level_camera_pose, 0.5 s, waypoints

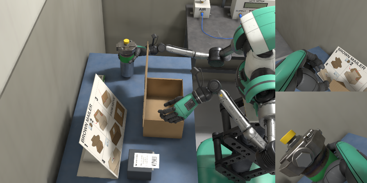R -66 1288 1532, -67 17 -72, -73 1 68, 66, tips 12 4 124, 20 85 125, 3 86 125, -14 89 122, -29 90 108. L 113 1062 945, -67 63 38, 49 0 87, 31, tips 15 -24 124, 21 -70 125, 4 -70 126, -12 -71 122, -27 -73 109. Base. Camera 1433, 0 71 70, 100 -1 0
R484822633433517428427501568066t500500500i500500500m500500500r500500500l500500500 L528766486433563538549500587031t500500500i500500500m500500500r500500500l500500500 B500500500

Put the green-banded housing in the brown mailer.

R520811639471502404405493529051t504539496i501479497m501489498r501494500l501495501 L529765486433563538549500587031i500501500m500501500
